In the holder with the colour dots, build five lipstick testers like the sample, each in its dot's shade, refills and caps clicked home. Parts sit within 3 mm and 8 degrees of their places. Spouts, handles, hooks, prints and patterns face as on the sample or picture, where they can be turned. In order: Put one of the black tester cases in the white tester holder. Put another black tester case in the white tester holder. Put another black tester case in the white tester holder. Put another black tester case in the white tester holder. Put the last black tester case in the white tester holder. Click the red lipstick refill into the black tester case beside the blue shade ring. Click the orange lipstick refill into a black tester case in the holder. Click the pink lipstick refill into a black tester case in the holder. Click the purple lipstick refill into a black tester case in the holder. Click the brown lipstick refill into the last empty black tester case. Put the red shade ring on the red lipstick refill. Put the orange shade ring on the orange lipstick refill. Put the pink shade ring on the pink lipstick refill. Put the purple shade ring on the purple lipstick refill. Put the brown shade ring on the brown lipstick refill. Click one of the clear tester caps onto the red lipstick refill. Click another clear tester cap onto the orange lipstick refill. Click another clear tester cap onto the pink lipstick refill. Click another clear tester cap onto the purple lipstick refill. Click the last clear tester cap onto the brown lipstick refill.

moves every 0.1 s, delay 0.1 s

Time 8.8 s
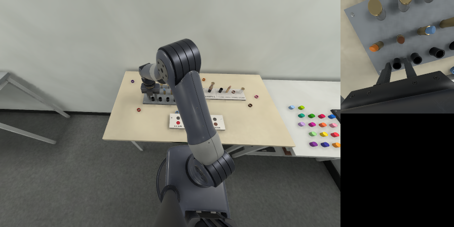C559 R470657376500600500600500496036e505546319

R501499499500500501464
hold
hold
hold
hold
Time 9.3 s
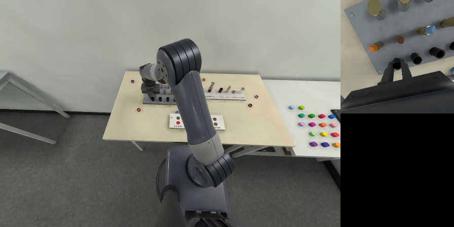C559 R470657376500600500600500496021e506546319

hold
R501492500
R502483499
R506472495
R512466489
R525473478
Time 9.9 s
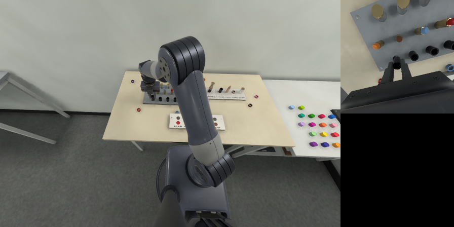C559 R472649374499600500600501496021e510540314

R538487467
R546497460
R548502458
R549504458
R548504458
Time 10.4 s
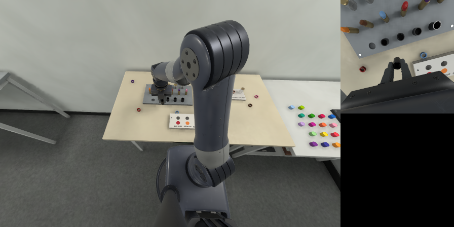C559 R490644358499600500600501496021e521529301

R544505462
R538506467
R526508478
R515509488
R506506495
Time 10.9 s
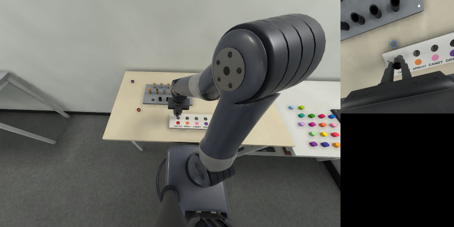C559 R512648339499600500600501496021e531523290

hold
hold
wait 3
R500500501
hold
R500500500
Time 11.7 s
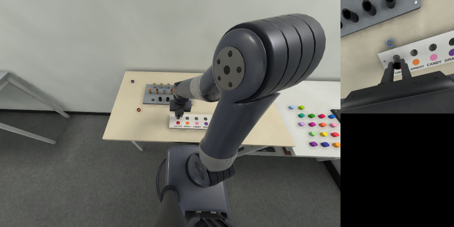C559 R513649339499600500600501496021e531523290

hold
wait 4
R500505500
R500510500
R500511500
R500511500
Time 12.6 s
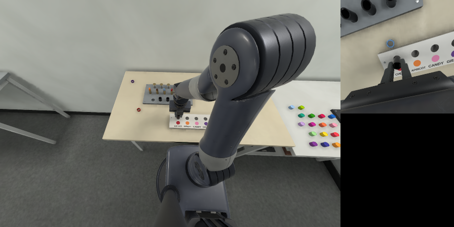C559 R513652339500600500600500496021e529524293

R500511500
R501510500
R501505499
hold
hold
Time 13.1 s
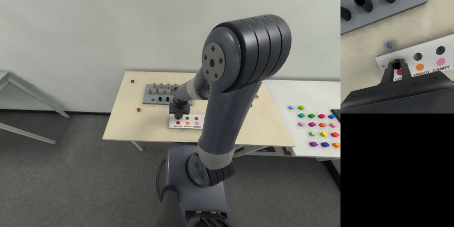C559 R513657339499600500600500496021e528526297

hold
R501500500500500499515
hold
hold
hold
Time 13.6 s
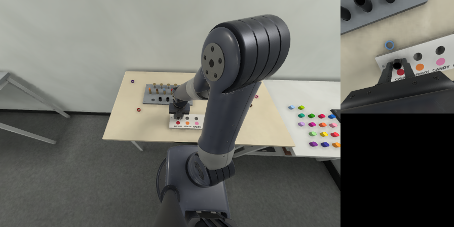C559 R513657339500600500600500496036e528526297

hold
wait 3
R500494499
R500486500
R498476503
R495469507
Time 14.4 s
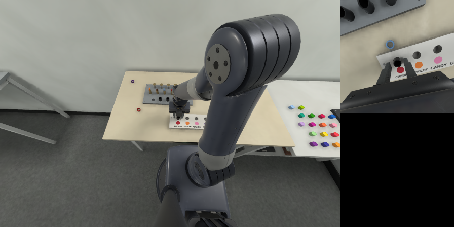C559 R512651339500600500600500496036e530524292

R486471518
R477480529
R470490538
R467497542
R464500544
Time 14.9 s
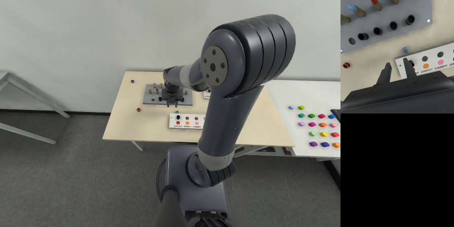C559 R501642353501600500600499496036e527525294

R465501543
R469502538
R475502532
R483503520
R491505511
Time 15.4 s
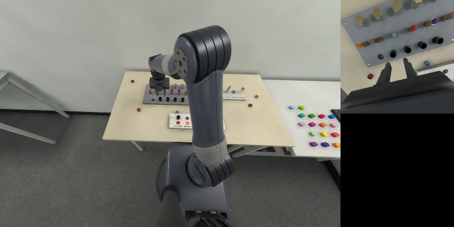C559 R484643374501600499600499496036e515536312

R497503504
hold
hold
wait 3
R502499499
hold
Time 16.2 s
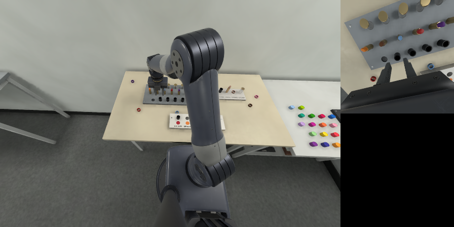C559 R483644375500600500600500496036e515537313

hold
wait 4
R501505499
R501513499
R501522500500499501500
R501526499
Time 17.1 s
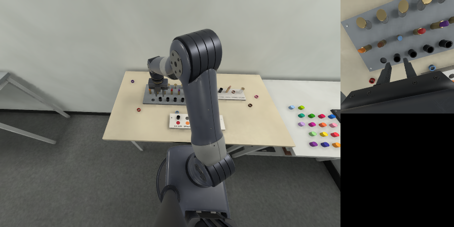C559 R483650376500600500600500496036e514539316

R501522499
R501515499
R501507500
R501501499
hold
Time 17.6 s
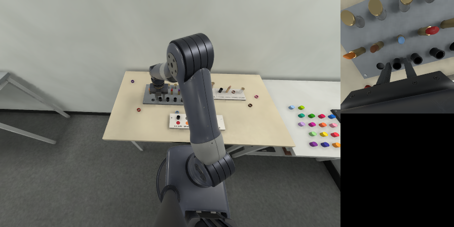C559 R483657375500600500600500497036e512542319

R501499499500500500464
hold
hold
hold
hold
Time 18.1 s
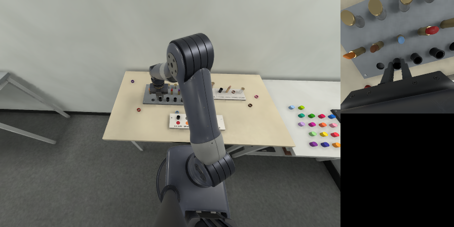C559 R483657375500600499600500497021e512542319

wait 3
R501493499
R501486499
R503474498
R507466495
R517470486
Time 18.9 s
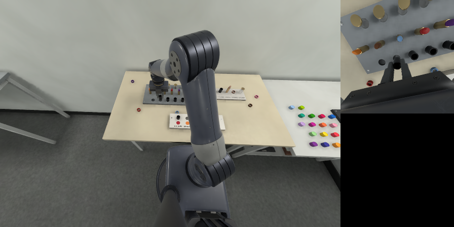C559 R484649375500600500600500497021e514539316

R527481477
R536492469
R543500464
R545505462
R545505462
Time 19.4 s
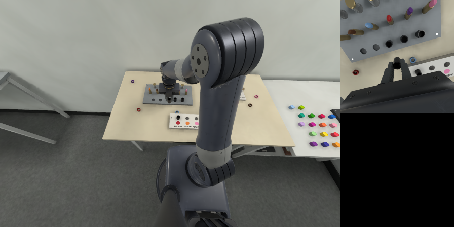C559 R504643358499600500600501497021e526527300

R544505463
R543506464
R538508468
R531509474
R520510483
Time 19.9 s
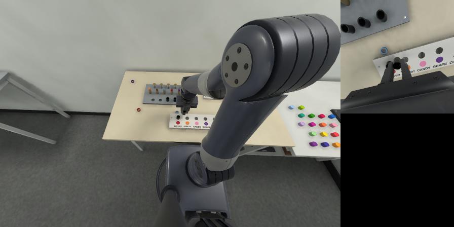C559 R525648340499600500600501497021e535523289

R510510491
R504506497
hold
R500500500
R500500500
hold
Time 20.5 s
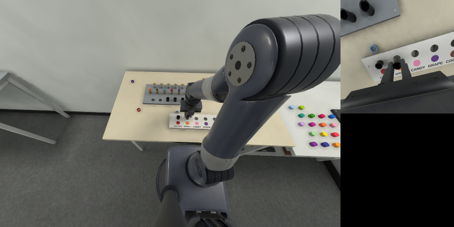C559 R527650338500600500600500497021e536523290

hold
R500500500
R500500501
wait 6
R500504499
R501508499
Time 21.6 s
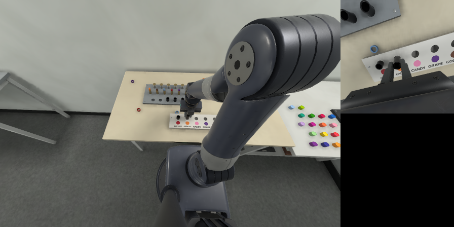C559 R527651338500600500600500497021e535523291

R501509499
R501509500
R500509500
R500508500
hold
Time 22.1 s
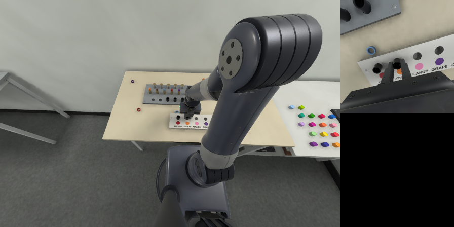C559 R527656338500600500600500497021e534525296

R501501499
hold
hold
R500500500500500500515
hold
hold
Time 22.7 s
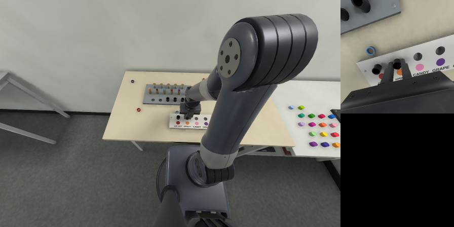C559 R527657338500600500600500497031e534525296

hold
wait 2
R501494499
R501486500
R498475503
R494468508
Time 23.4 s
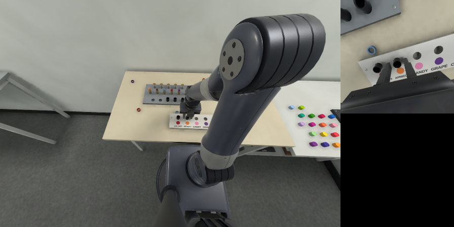C559 R527653339500600500600500497036e535523290

R485473518
R475482529
R468491537
R465497541
R464500543
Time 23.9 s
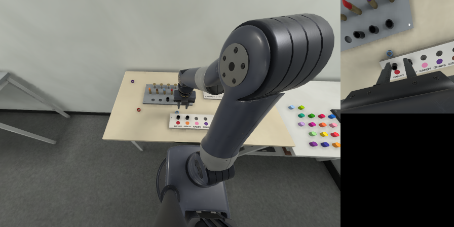C559 R515642353500600499600500497036e530525296

R465500542
R467501538
R473503532
R482504521
R490505511
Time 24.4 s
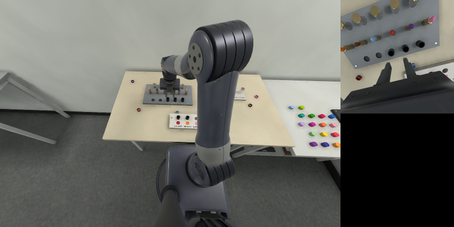C559 R497643373500600499600500497036e522534311

R497503504
hold
R501499500
hold
R501500499
R501506499
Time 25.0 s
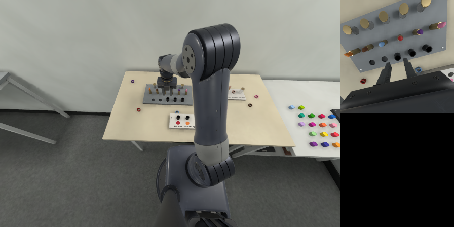C559 R496644375500600499600500497036e521535312

R501513499
R501522499
R501527500
R501522500
R501514499
